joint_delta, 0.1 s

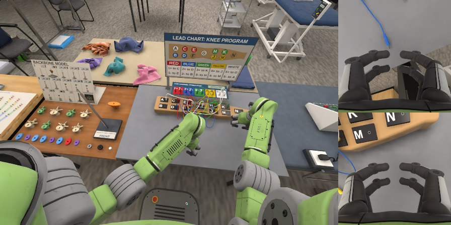R joints 21 -15 79 32 152 98 -130, 555 -362 841, 25 -5 -97, -18 -98 1, 19, tips 19 -18 130, 18 17 131, -18 18 131, -18 -18 131. L joints -41 -28 85 41 139 121 -120, 380 -55 830, -1 0 -100, -49 -87 0, 19, tips 19 17 130, 18 -18 130, -18 -18 131, -18 18 130. Torso joints 703. Base. Camera 113 8 1539, 57 6 -82, 11 -99 0

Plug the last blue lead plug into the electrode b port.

R500500499500500500500501i500500500m500499500r500500499 L500500500500500500500499i500500501m500500500r500500500 B499500500
